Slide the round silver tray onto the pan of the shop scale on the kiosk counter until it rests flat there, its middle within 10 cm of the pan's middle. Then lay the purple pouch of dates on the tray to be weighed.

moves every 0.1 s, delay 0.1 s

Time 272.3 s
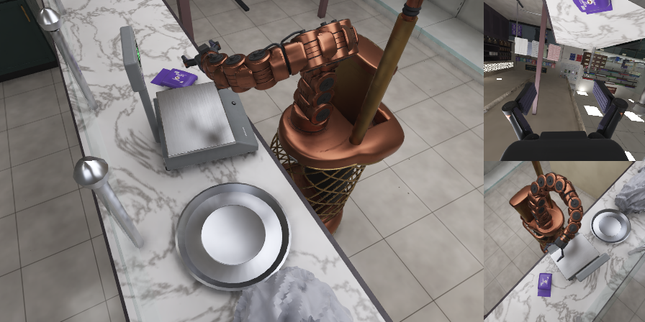C553 R463670497457529586416522451096e546632440

hold
R502502497499499500500
R504505492497498501500
R509511482494496501500
R513517472491493501500
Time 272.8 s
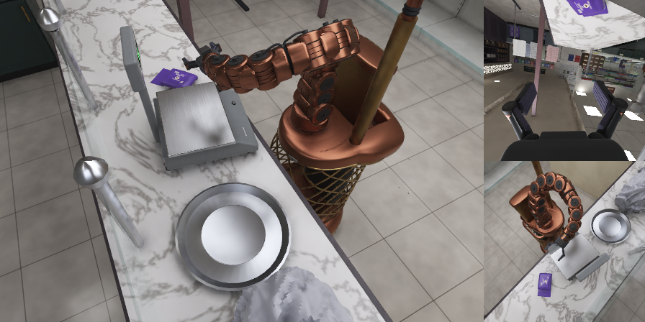C553 R464672494455531584417520448096e547632440

R517522460487491502500
R520524452483489501500
R522525447482489500500
R524523445481490499500
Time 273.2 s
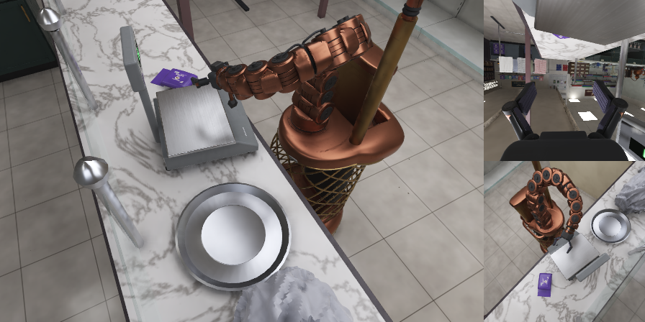C553 R472681477443545569425506434096e560630441

R525521444481492498500
R527518444480493496486
R527517443480494495500
R528516444481495494469
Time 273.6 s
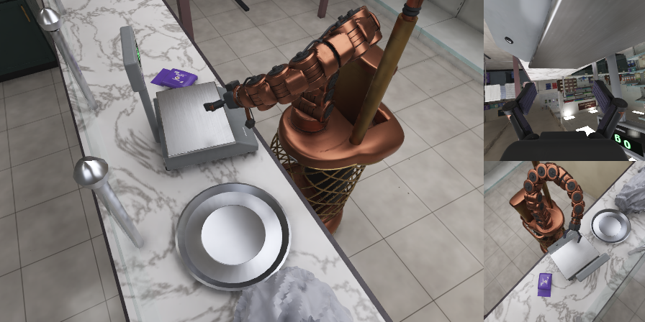C553 R483690453438562548433489427094e571626444

R529516445481496493500e507491504
R530516445481498493466
R532516445482499492500
R533516446482500492470
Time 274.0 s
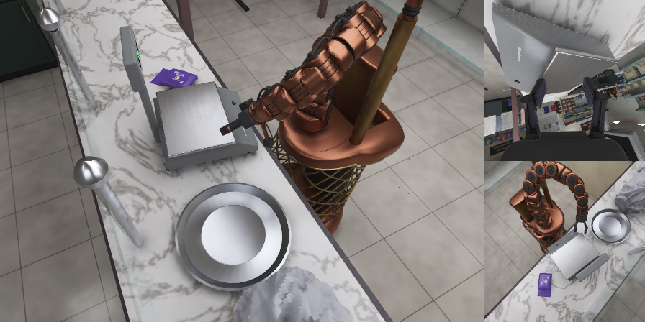C553 R495697429442577527435475428061e575623445

R534517448482501491500
R535519449483502491481
R536521450484503491500
R538521451484504491500
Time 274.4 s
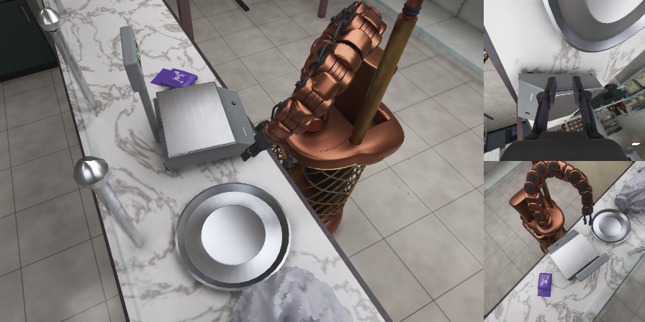C553 R510704408451587508430467437028e576622443

R538522453484505492500
R539523455484505492500
R537523459486505492500
R532521464488505493500
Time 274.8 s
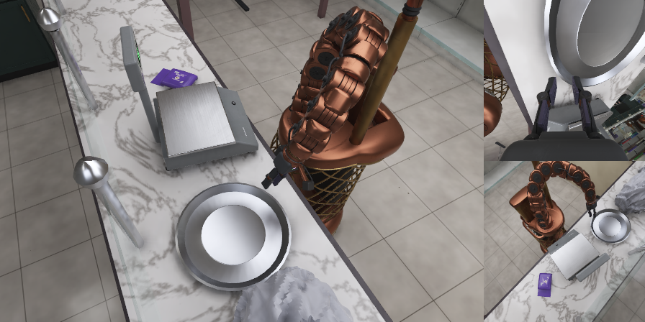C553 R526714388461592492422463450028e579625437

R524517473491504495500
R516511482493502496500
R508505490
R503501496
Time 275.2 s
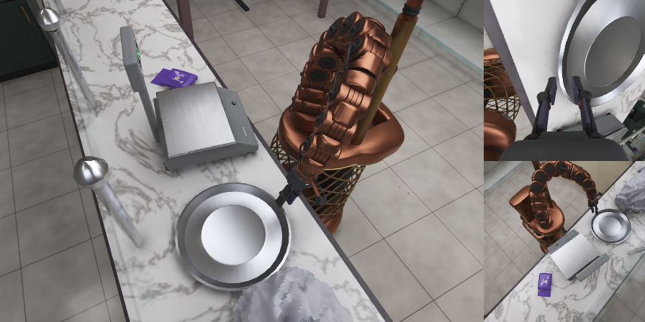C553 R535720378466593484417462458028e582629432

hold
hold
hold
hold
Re494497501
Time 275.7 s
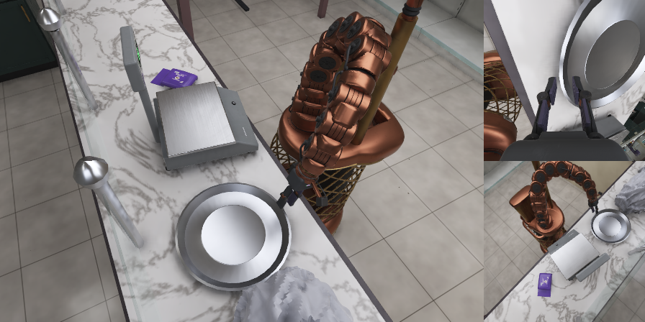C553 R536720378466593483417463458028e582629432

Re488494502
Re486493502
Re486494502
Re487495502
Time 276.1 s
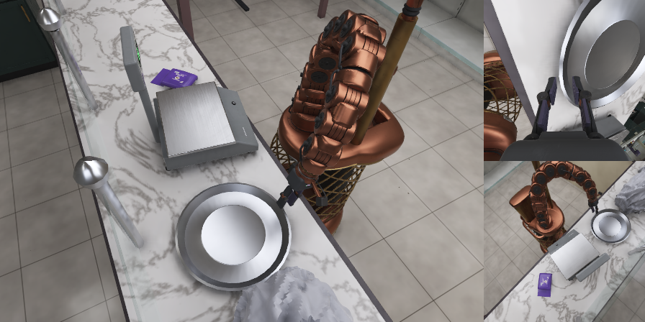C553 R536720378467593483417463458028e578627433

Re487496502
Re486496502
R499501500e485497501
R495505499500500499500e484500498
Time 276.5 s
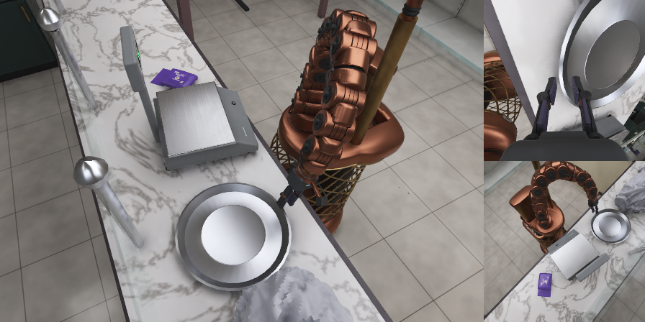C553 R536720378467593483417463458028e572625433

R490509498501501498500
R489514498501501498500
R491516498500500498500
R495515499
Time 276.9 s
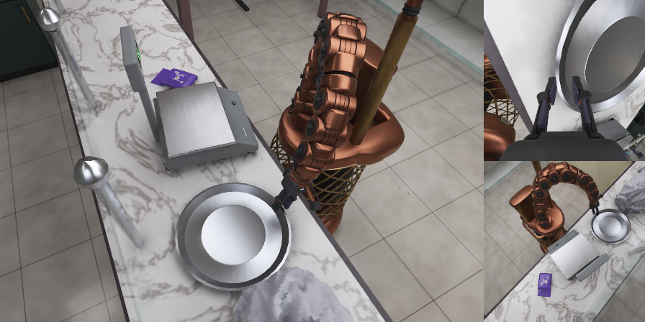C553 R532725377469594485416465458028e565627431

R499513500
R505509501
R510503504500501501500
R518500506500502501500
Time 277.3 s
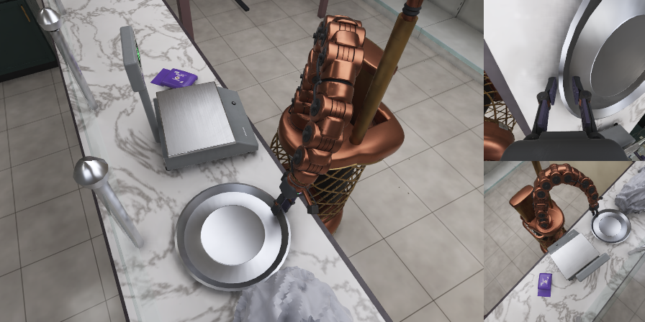C553 R532730377469594484416465458028e564629429

R525499507499503501500
R529499505500503500500
R531500503500504500500
R533502501500506500500
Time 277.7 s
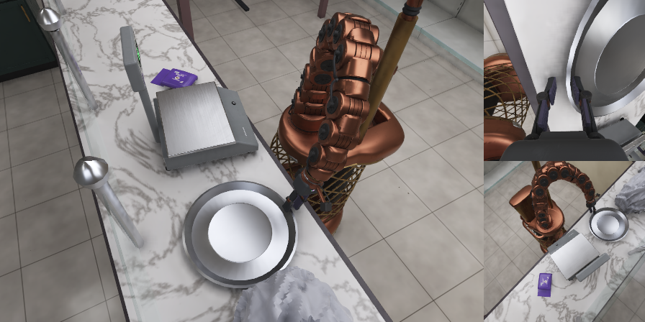C553 R543729379467593485415464462029e574629431

R533502500500506500500
R530502497499506503500
R528502496498505507500
R519502497498503505500e527509499
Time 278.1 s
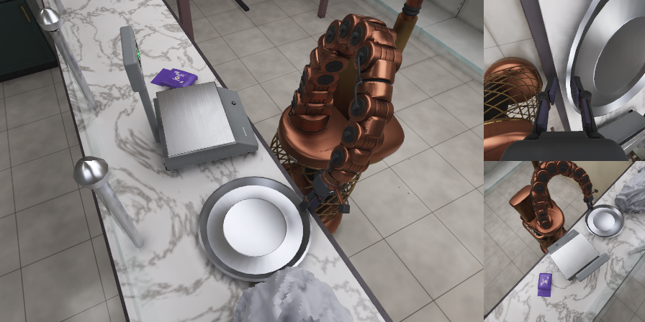C553 R556730379461591486414459471029e588631431

Re502501498
Re488496497
R500501500501500500500e486496496
Re486496496
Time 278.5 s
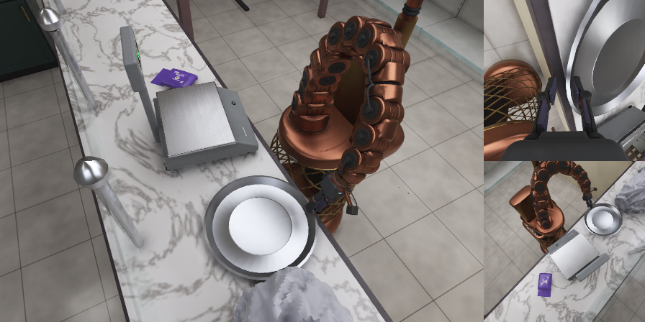C553 R559730378458590486414456473029e594632431

R503501499500501502500
R511502498498503508500e526510498
R516502497496503511500e537514499
R511502498497502507500e520508498
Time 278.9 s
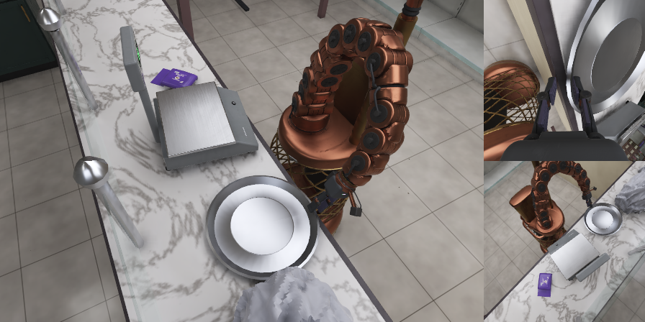C553 R562730378451586486417449476029e596633430

Re499501496
R500501500e489497496
Re487497496
Re487497496
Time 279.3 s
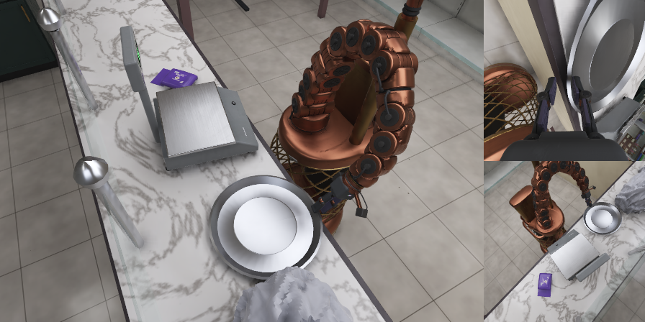C553 R564730378447584485419445479029e599635429

R503501499500500502497e496501496
R510502497499502508500e522510495
R516502496497503512500e538516495
R512502497498502508500e523511496
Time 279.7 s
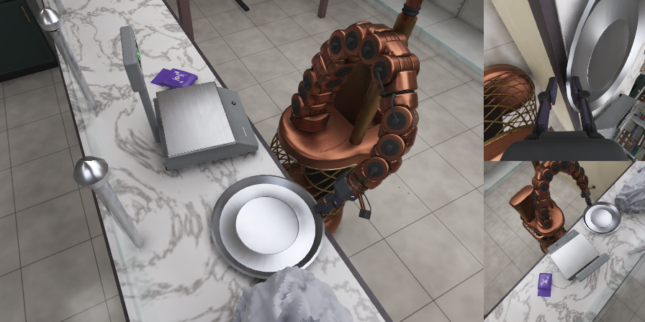C553 R566730377441579485423439481026e600635427

Re501502496
Re490498496
Re489498495
Re488498496
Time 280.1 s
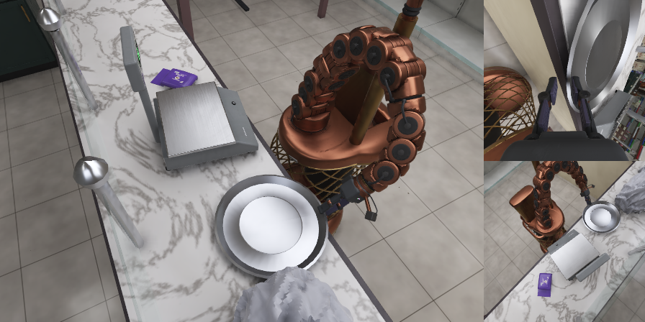C553 R568731376437576485426435483026e605638426

Re487498496
R503501499499501503497
R511502497498503509500
R516502495497503512500e536519491
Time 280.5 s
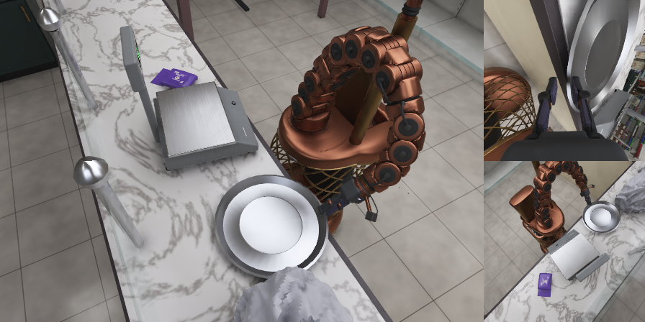C553 R569731376434574485428432484025e602638424

R515502495498503509500e528516492
R508501497499502505500e517511495
R502502499e507506498
R496502500500500501500e499502498
